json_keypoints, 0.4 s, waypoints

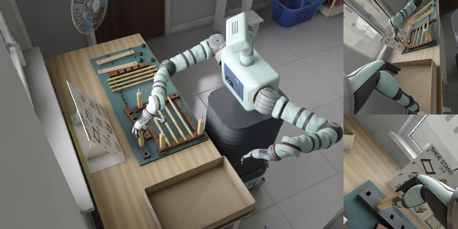R 649 21 136, 0 0 -100, 100 3 0, 17, tips 12 28 106, 18 58 107, 3 57 109. L 299 464 281, 0 0 -100, -76 64 0, 81, tips 13 10 103, 18 -89 104, 3 -90 105. Base. Camera 952 994 1489, -28 -58 -76, -91 42 1
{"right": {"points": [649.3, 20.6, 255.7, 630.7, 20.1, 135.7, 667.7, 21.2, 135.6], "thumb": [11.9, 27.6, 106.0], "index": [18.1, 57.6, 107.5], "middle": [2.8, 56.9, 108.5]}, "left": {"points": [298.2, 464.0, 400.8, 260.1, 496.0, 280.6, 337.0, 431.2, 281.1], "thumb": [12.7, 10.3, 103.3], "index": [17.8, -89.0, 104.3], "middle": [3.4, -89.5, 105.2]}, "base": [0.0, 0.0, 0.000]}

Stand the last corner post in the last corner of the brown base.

{"right": {"points": [643.9, 16.0, 281.2, 632.6, 15.3, 161.2, 654.6, 16.5, 161.2], "thumb": [12.4, 43.3, 101.6], "index": [17.7, 50.4, 106.1], "middle": [3.3, 49.6, 106.3]}, "left": {"points": [298.8, 463.9, 400.7, 260.6, 496.0, 280.5, 337.5, 431.2, 280.9]}, "base": [0.1, 0.1, 0.000]}
